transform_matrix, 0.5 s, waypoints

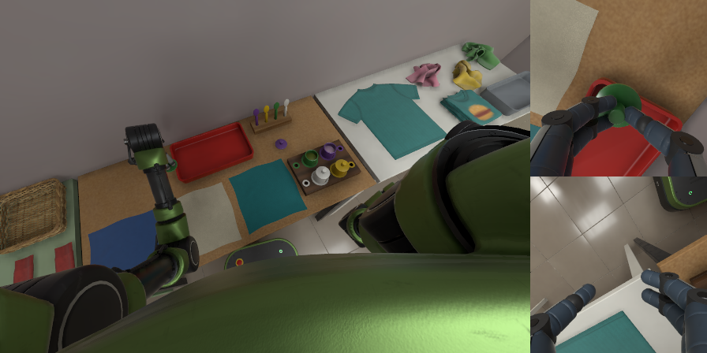R 223 -656 163, 0 0 -100, 32 95 0, 50, tips 0 -34 146, 12 33 147, -12 33 147. L 536 259 134, 0 0 -100, 84 54 0, 8, tips 0 14 144, 12 -11 146, -12 -11 146. Base. Camera 91 -16 795, 40 -10 -91, -25 -97 0
right matrix: -0.949 0.315 0.002 0.223 0.315 0.949 -0.005 -0.656 -0.003 -0.004 -1.000 0.163; gripper: 0.050; thumb: 0.000 -0.034 0.146; index: 0.012 0.033 0.147; middle: -0.012 0.033 0.147
left matrix: -0.541 0.841 -0.001 0.536 0.841 0.541 0.002 0.259 0.002 0.000 -1.000 0.134; gripper: 0.008; thumb: 0.000 0.014 0.144; index: 0.012 -0.011 0.146; middle: -0.012 -0.011 0.146
base: 0.000 0.000 0.000

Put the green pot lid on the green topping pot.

right matrix: -0.949 0.315 0.002 0.223 0.315 0.949 -0.004 -0.657 -0.004 -0.003 -1.000 0.163; index: 0.012 0.032 0.147; middle: -0.012 0.032 0.147
left matrix: -0.216 0.976 0.000 0.513 0.976 0.216 -0.007 0.060 -0.007 -0.001 -1.000 0.141; gripper: 0.000; thumb: 0.000 0.006 0.141; index: 0.012 -0.004 0.144; middle: -0.012 -0.005 0.144
